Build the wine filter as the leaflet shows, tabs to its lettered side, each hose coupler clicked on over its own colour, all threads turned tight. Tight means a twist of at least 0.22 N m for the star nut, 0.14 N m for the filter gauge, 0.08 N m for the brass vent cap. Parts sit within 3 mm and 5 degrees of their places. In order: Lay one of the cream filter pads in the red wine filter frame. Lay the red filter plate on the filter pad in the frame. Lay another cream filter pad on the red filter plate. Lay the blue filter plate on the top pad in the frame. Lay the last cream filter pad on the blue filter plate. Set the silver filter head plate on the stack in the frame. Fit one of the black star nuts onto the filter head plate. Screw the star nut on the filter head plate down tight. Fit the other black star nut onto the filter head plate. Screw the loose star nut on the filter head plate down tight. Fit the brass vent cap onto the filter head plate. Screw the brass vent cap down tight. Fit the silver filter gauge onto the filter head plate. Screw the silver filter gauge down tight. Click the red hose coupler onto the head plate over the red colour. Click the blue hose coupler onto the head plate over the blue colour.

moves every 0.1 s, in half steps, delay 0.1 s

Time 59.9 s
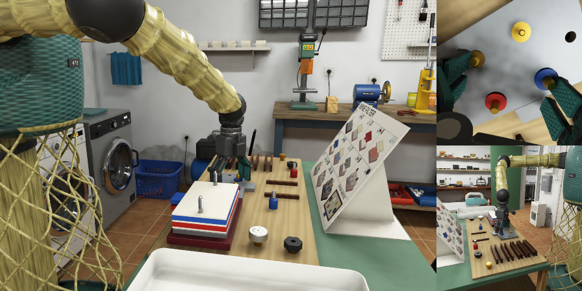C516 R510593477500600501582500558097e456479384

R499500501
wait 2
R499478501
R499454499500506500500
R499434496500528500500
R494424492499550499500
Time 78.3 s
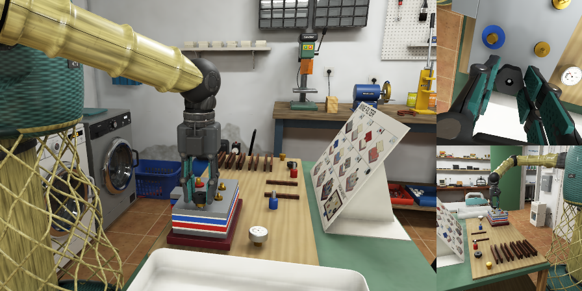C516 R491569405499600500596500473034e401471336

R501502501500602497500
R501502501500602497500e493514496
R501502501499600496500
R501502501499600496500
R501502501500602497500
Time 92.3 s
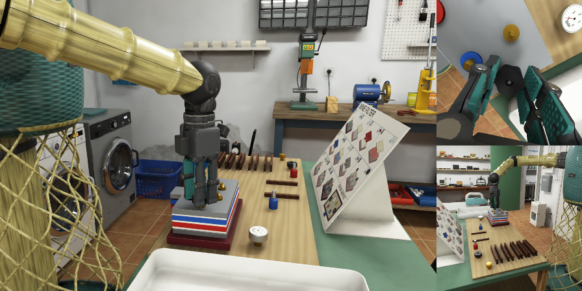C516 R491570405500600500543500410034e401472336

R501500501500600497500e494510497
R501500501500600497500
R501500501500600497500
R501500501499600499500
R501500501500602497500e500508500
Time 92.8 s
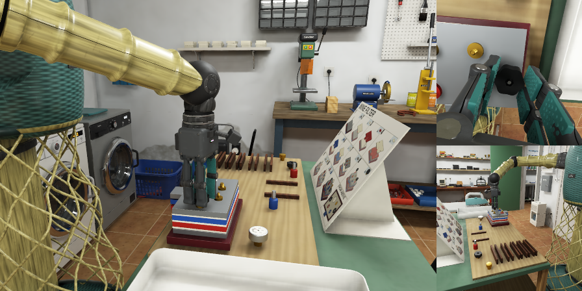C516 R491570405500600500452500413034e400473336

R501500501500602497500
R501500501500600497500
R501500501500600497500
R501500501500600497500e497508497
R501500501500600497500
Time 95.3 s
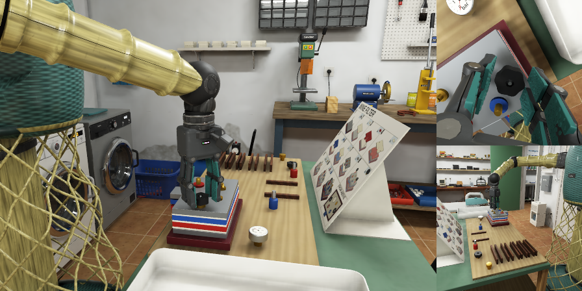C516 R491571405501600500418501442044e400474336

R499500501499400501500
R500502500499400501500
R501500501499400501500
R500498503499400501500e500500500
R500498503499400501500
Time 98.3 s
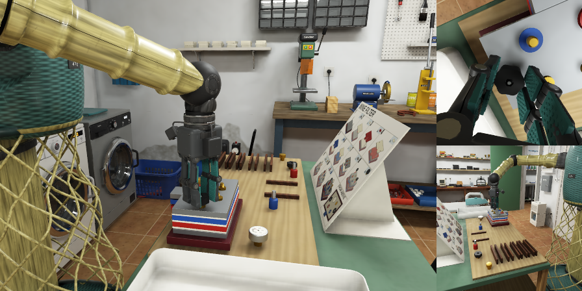C516 R491571405499600500582501558034e401470336

R500500503501602496500
R500500503501600496500e493510496
R500500503501600496500
R500500503501602496500
R500500503500602497500
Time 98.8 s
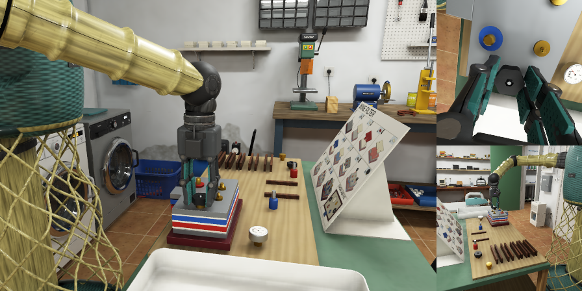C516 R491571405499600500595501467034e401472336

R500500503500600497500e494508497
R500500503499600496500
R501500501499602496500
R501500501500602497500
R501500501499600499500e499508499
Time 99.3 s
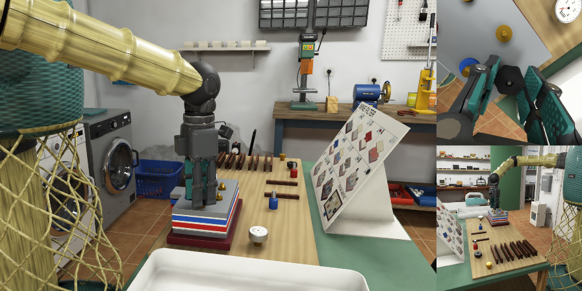C516 R491571405500600501528501404034e401472336

R501500501499600499500
R501500501500600497500
R501500501499602499500
R501498501499602499500e499506499
R501498501500600497500
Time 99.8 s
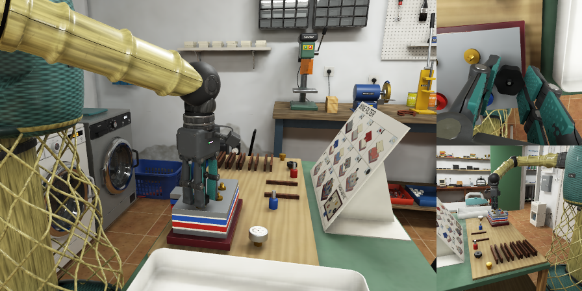C516 R491571405500600500438500421034e400473336

R501498501500600497500
R501498501500600497500
R501498501500600497500e499508499
R501498501500602497500
R501498501499602496500
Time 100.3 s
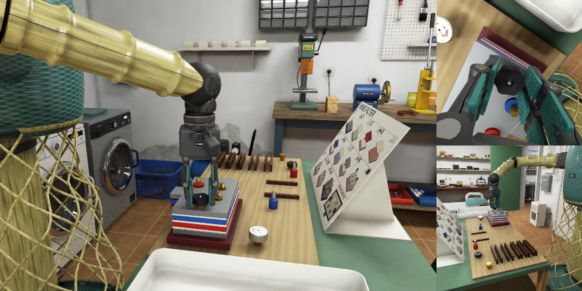C516 R491571405499600501400499504034e400475336

R501498501499594496500
R501498501499558496500
hold
R500498500499504499500
hold
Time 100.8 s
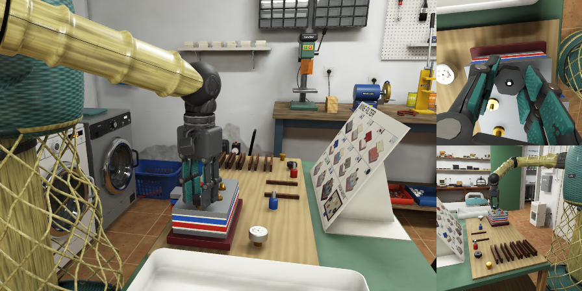C516 R491571405499600501417499555034e400475336

hold
R501498501499498499510
hold
Re494506497
R499500501499500499500
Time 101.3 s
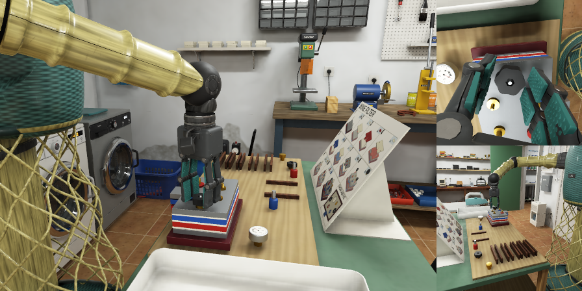C516 R491571405500600500417500555044e400475336

R499500501499494499500
R499500501500458500500
R499500501499420501500
R499500501499402501500e499500499
R500498503500400500500
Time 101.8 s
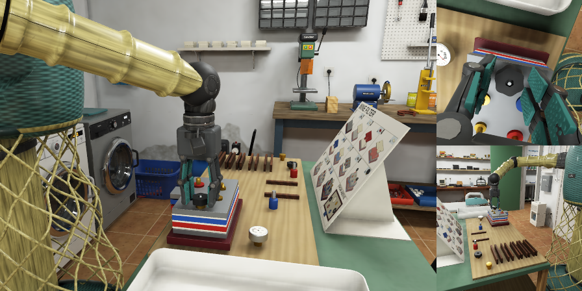C516 R491571405500600500404500527044e400474336

R499500501500400500500
R500498500499400501500e501498499
R499500501499400501500
R501500501499400501500
R501500501499400501500
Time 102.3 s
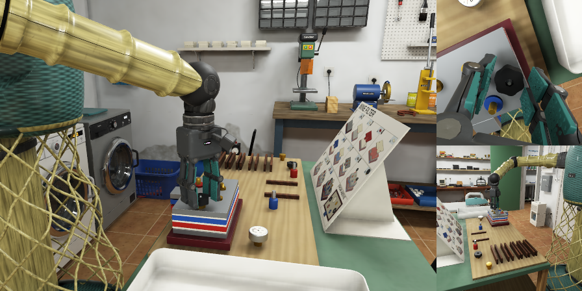C516 R491571405500600500428500431044e400474336

R499498501499400501500e500500500
R499498501500398500500
R499500501500398500500
R500498500499400501500
R501498501499400501500e500500500
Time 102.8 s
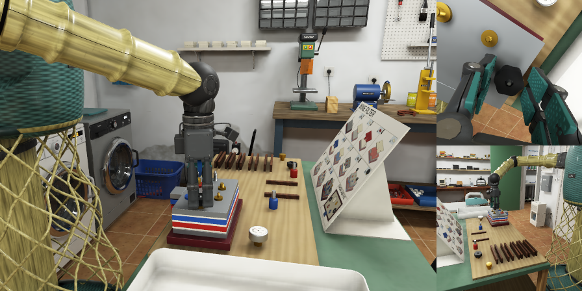C516 R491571405501600500515500401044e400473336

R500500503499400501500
R499500501499400501500
R500498503499400501500
R500498503500400503500e503498500
R500500503500400503500
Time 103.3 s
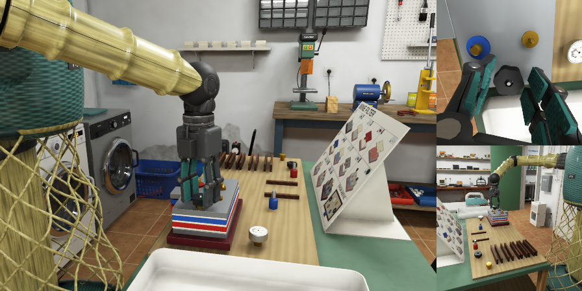C516 R491571405501600500589499454044e401472336

R500500500500400500500
R500502500500400500500e497500500
R500496500499398501500
R499498501499398501500
R501496501499400501500e503496500
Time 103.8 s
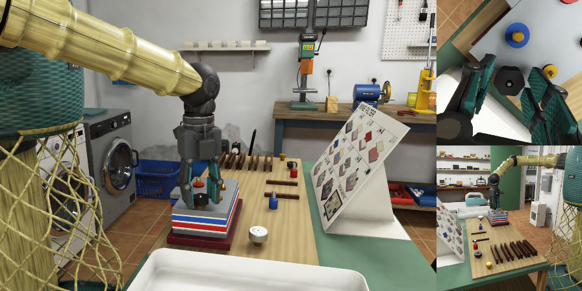C516 R491571405500600500589500545044e401471336

R499500501499400501500
R499502501500400500500
R499502501499400501500e500498500
R501498501499418501481
R501498501500458500500
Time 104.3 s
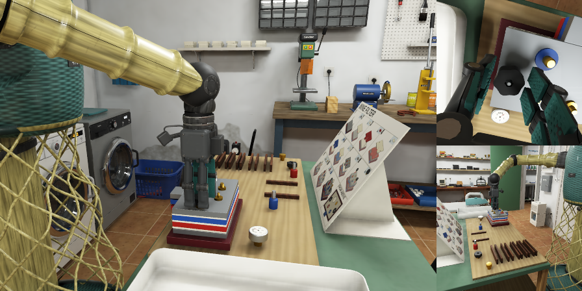C516 R491571405500600500524500597044e401470336

hold
hold
R499498501500520500500
R499500501500560500500
R499500501500592500500e500510500
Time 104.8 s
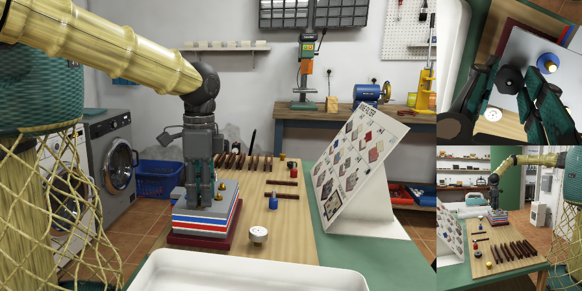C516 R491571405500600500512500599034e401470336

R500500503501602499500
R500500503501604499500
R500500503501604499500
R500500503500602497500e494508497
R500500503500602497500
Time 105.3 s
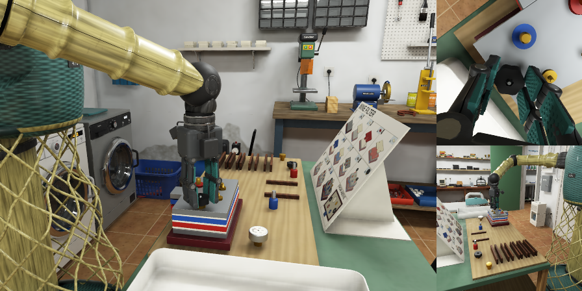C516 R491571405500600500591501542034e402470336

R500500503501604496500
R500500503501604496500
R500500503501602496500e493506496
R500500503500602497500
R500500503500602497500
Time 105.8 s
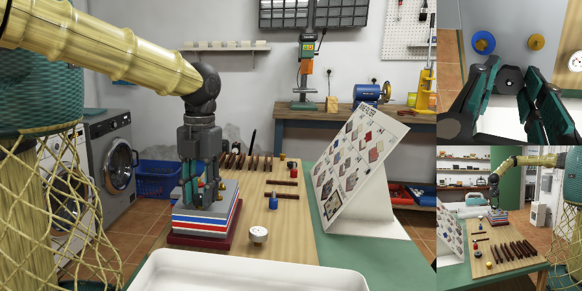C516 R491571405499600500586501449034e401472336

R501500504500604497500
R503500503499604496500
R501500501499602496500e494512497
R501500501499602496500
R501500501500604497500
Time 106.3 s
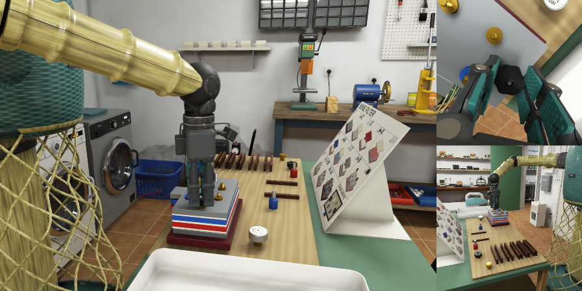C516 R491571405500600500507500400034e400473336

R501500501499604499500
R501500501499602499500e499508499
R501500501500602497500
R501498501500604497500
R501498501500594497500
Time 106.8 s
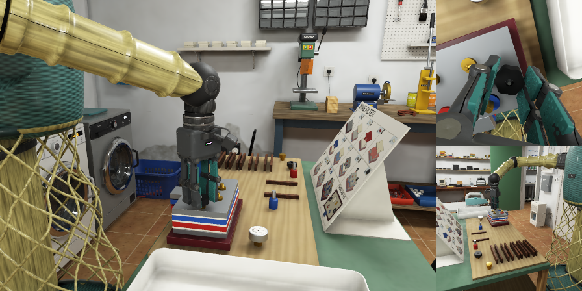C516 R491571405500600500422500438034e400474336

R501498501500576497500
R501498501500552497500e497506497
R501498501500526497500
hold
hold
